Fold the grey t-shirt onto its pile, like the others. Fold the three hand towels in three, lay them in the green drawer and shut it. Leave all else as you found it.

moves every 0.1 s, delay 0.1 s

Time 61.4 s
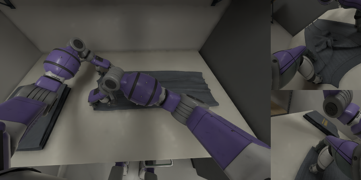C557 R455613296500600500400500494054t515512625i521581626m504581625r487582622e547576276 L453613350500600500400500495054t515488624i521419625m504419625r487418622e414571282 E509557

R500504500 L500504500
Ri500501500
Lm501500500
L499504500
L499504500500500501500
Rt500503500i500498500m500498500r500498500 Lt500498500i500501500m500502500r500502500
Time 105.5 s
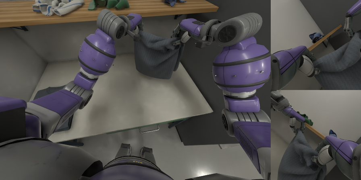C557 R547559356480588544464452580004t520540623i519560626m504557624r488553620e590577265 L504559372522584550466555424011t514465624i521439626m504439626r487445622e441580293 E509557

R494502504500490500500 L488503489500490500500
R495502504500490500500 L488503489500490500500
R494503503500490500500 L488503489501490499500
R494502503500491501500 L489503489501490499500
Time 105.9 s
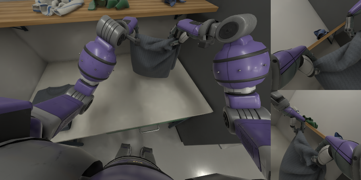C557 R545561357474588540452452574004t520540623i519560626m504557624r488553620e590575266 L499560368516583553477555420010t514465624i522439626m504439625r487445622e441584289 E509557

R496501502500494501500 L493502493
hold
L499500500500499501500
Rt499527487
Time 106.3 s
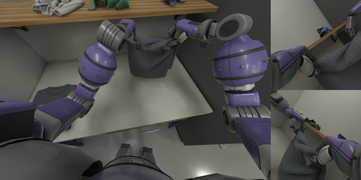C557 R543561358471588538448452570004t520540623i519560626m504557624r488553620e590574267 L496561366513583555484556419010t514465624i522439626m504439625r487445622e442586286 E509557

hold
hold
hold
hold
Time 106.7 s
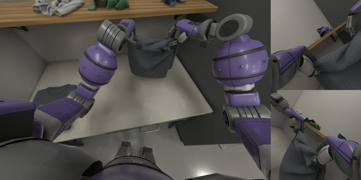C557 R543561358471588538448452570003t521541623i519561626m504557624r488553620e590574267 L496561366512583555484556419010t514465624i522439626m504439625r487445622e442586286 E509557

L500499500 B499499502
B496494510
B492487521
B487479533
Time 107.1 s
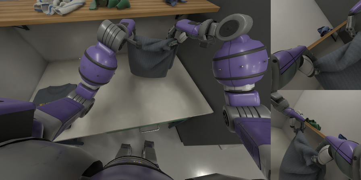C557 R543561358471588538448452571003t521541623i519561626m504557624r488553620e591574267 L496561366512583555484556419010t514465624i522439626m504439625r487445622e442586287 E509557

Lt503482494i499513496m500506498 B483472543
Lt503479493i499515495 B480467550
Lt504476491i499516494m500507497r500504498 B479464555
Lt504473489i498518493m500508496 B479463556
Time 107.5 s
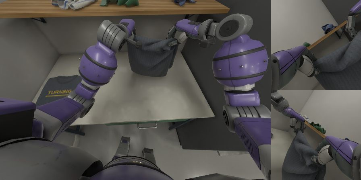C557 R543561358471588538448452570003t521541623i519561626m504557624r488553620e590574267 L496561366512583555484556419010t513465624i522440626m504440626r487445622e442586289 E509557

Lt505470487i498520492m501510496r501506497 B479465555
Lt505469486 B480467551
B483472545
Li498520492 B487477535
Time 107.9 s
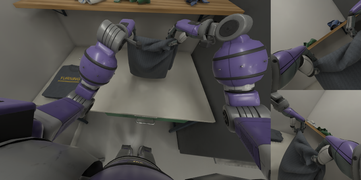C557 R543561358471588538448452570003t521541623i519561626m504557624r488553620e589574267 L496561366512583555484556419009t513464624i522440626m505440626r487446622e441586288 E509557

B491485524
Lt505475490i497517494m500508496r501504498 B495493512
Lt504483494i497512496m499506497r500503499
Lt504484495i497511496m499506498r500502499
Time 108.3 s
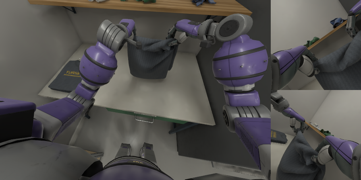C557 R543561358471588538448452570003t521541623i519561626m504557624r488552620e590574268 L496561366512583555484556419009t513464624i523440626m505440626r488446622e441586286 E509557

hold
Lr501503499
hold
Lr501502499
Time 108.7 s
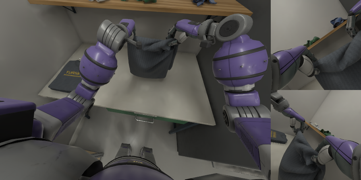C557 R543561358471588538448452570003t521541623i519561626m504557624r488552620e590574267 L496561366512583555484556419010t513466625i521440626m504440626r487446622e442586286 E509557

Lr500502499
hold
hold
hold
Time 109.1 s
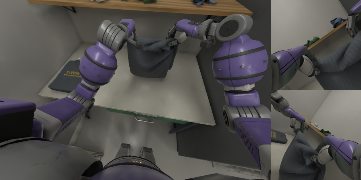C557 R543561358471588538448452570003t521541623i519561626m504557624r488552620e590574267 L496561366512583555484556419010t513466625i521441626m504440626r487446622e442586286 E509557

hold
hold
R504501519 L505501519
R509503537 L509503537
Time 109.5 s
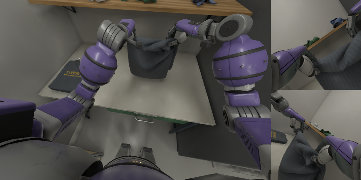C557 R543561358471588538448452570003t522541623i519561626m504557624r488552620e590574267 L496561366512583555484556419010t513466625i521441626m504440626r487446622e442586286 E509557

R511504546 L511505546t504481494i499512496m501506497
R510505542 L511505542t504478492i499514495m501507497r501503499
R509505536 L510505536501501500500t505475491i499516494m501508496e507485515
R508505532 L509505531t505472489i499517493m500509496r501504498e499482516
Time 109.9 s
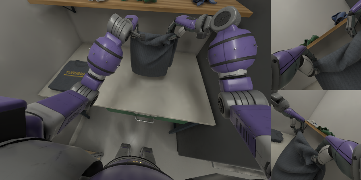C557 R547563375470588537448452571003t522541623i519561626m504557624r488552620e586568276 L501563383512583554483555418010t513465625i522441626m504440626r487446622e447581292 E509557

R507506529501501499500 L506506529t506470487i498519492m500510495e499484514
R506507525 L506507526t506467485i497521491m500511495
R506508521 L506508521
R505507518 L506508517e503491507
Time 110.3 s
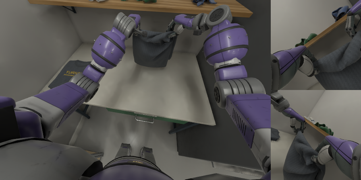C557 R550566387471588538448452571003t521541623i519561626m504557624r488552620e581562284 L504566395512583554483556419008t512464624i518441626m504441626r488447621e448574298 E509557

R504508514 L504509513501500500500e498492506
R502509511 L502509511e497493505
R502510507500501500500 L501509507
R501508504 L501509504
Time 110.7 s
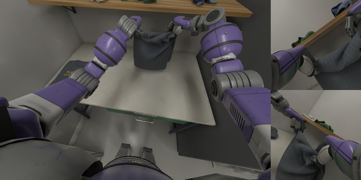C557 R552570393471588538448452571003t521541623i519561626m504557624r488552620e577558288 L505570400512583555482556419008t512464624i516441626m503441626r488447621e449571301 E509557

R500510499500501499500 L501511499
R499512494499500498500 L500512494499500500500
R498513489498500498500 L498512489498500500500
R497514485498500499500 L497513485497500500500e497513490
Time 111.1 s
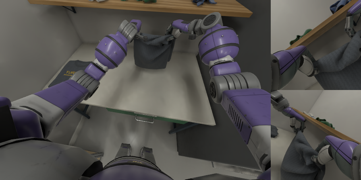C557 R552574392473588538448453571003t521541623i519561626m504557624r488552620e577559287 L505574399512583554482556419008t512464624i516441626m503441626r488447621e449572300 E509557

R497515483498500499500 L497515483497500501500e497514488
R498515482498500498500 L497515483
R497515483498499498500 L497515484497500501500
R496516484497499498500 L497516484496500500500
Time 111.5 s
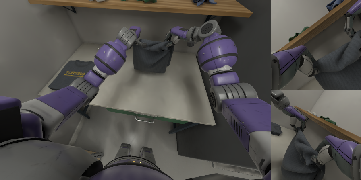C557 R550580385475590535447456573003t521541623i519561626m504557624r488552620e579566282 L504580393511585552482553417008t512464624i516441626m503441626r488447621e447578295 E509557

R497516484497499498500 L497516484496500501500
R497516484497499499500 L497517484496500501500
R497517484498499499500 L498516484496500501500
R497517483498499498500 L497517483496500501500
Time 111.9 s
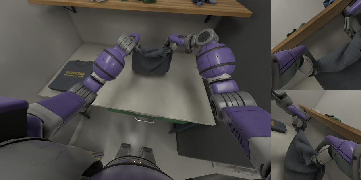C557 R549587378476592532445460574003t521541623i519560626m504557624r488552620e581571277 L503587386510588547481548414008t512464624i516441626m503441626r488447621e444582291 E509557

R497518482497498498500 L497518483496500501500
R497517483497498498500 L497517483496500501500
R497518483497499498500 L497518482495499501500t506470487i504519493m501509496
R497518482497499498500 L497518482496499501500t506472488i504518493m501508496r500502499
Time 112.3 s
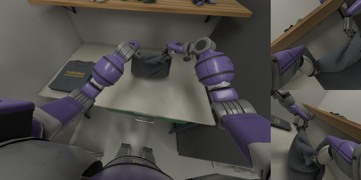C557 R548594371478593528443464574003t521541623i519560626m504557624r488552620e583576271 L501594379509590542480543412008t512465624i516441626m503441626r488447621e442585287 E509557

R496519481 L497519482496500501500t505475490i503516494m501507497
R496520480498499498500 L497520481496500501500t503483494i501511496m500505498r500501500
R497520480497499498500 L497520481496500500500
R497518482497499498500 L497518482496500500500
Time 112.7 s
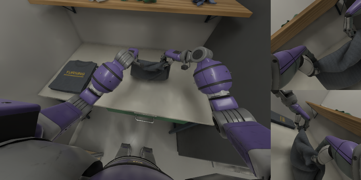C557 R547602363481595525441468574003t521541623i519560626m504557624r488552620e585580265 L500602371508593537480537409009t514466625i521441626m504441626r487447621e440589281 E509557

R498512489 L498512488497500501500
R499505495
hold
hold
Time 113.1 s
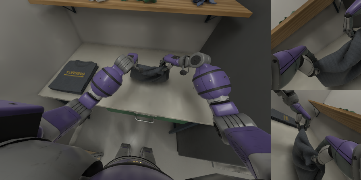C557 R546607359481596523440470574003t521541623i519560626m504556624r488552620e585583261 L499607367507594534480534408010t514466625i522441626m504441626r487447621e439591278 E509557

hold
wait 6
R499507494499500499500 L499507494498500500500
R498514488497500498500 L498514488496500500500
R498518484496500497500 L498518484495500501500
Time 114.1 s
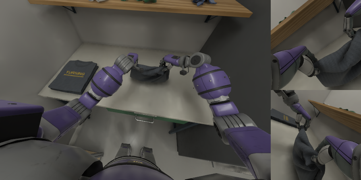C557 R546607358482596523440471575003t521541623i519560626m504556624r488552620e585583260 L499607366507594533480534408010t514466625i522441626m504441626r487447621e439591277 E509557

R497517484496500497500 L498517484496500501500
R497518484496499497500 L498518484496500501500t502482494
R496518485496499497500 L497519484495500501500e493503492
R497517485497500497500 L497518485495500501500
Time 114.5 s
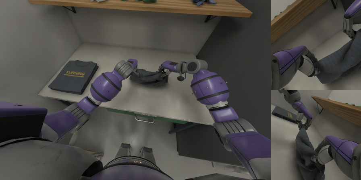C557 R545615352486597517439478576003t521541623i519560626m504556624r488552620e586585256 L498615359506596527479528406010t514466625i522442626m504441626r487447621e437594273 E509557

R497518484496500497500 L497518485495500501500
R497519484496500497500 L498518485495500501500
R497518485496500497500 L498518485495500501500
R497519485496500497500 L497518485495500501500
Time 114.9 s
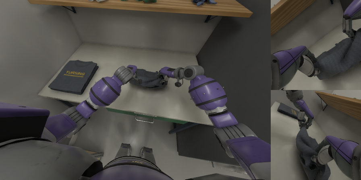C557 R544622345490599512438484577003t521541623i519560626m504556624r488552620e586587252 L497622353505598520479521404010t514466625i522442626m504441626r487447621e435595270 E509557

R497518484496500497500 L497519484495500501500
R496518484497500497500 L497518484495500501500
R497518484497500497500 L498519484495500502500
R497519484497500497500 L498518485495500502500
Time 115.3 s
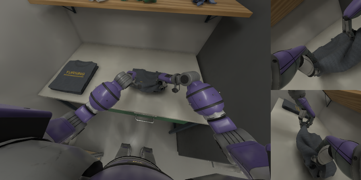C557 R542630338494600507437490577003t521541623i519560626m504556624r488552620e586589248 L496630346503599514479514403010t514466625i522442626m504441626r487448621e434596265 E509557

R497519484497500498500 L498519485495500501500
R496519484497500498500 L497519484495500501500
R497519485497500498500 L497519484495500501500
R497519484497500498500 L497519484494500501500
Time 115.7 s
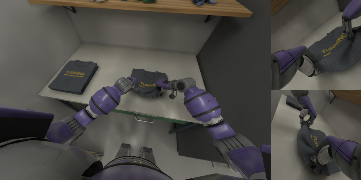C557 R541638332497600503437496578003t521541623i519560626m504556624r488552620e585591244 L495638340501600507479507403010t514466625i522442626m504441626r487448621e433598262 E509557

R497518485498500498500i501479492 L497517486495500501500
R498511490 L498511491497500501500
R499504496m501494498
hold
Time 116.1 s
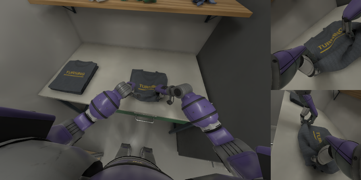C557 R540644326500600501437499578003t522540623i520560626m504556624r488552620e585593240 L494644334500600500479500402010t514466625i522442626m504441626r487448621e433598259 E509557

R500501500499500500500t497528486
Rm500494497
L500500500
E498499
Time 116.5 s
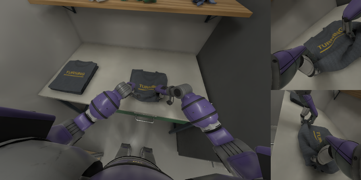C557 R540645326500600500437500578003t522540624i521560626m505556624r488552620e585593240 L494645334500600500479500402010t514466625i522442626m504441626r487448621e433598259 E509557

E487495
E470490
E462487
E469490
hold
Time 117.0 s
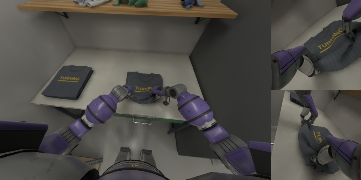C556 R532645328500600500431500572003t522540624i521560626m504556624r488552620e583593247 L485645332500600500487500401010t514466625i522442626m504441626r487448621e430599252 E504556

hold
hold
hold
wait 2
R500505500 L500505500
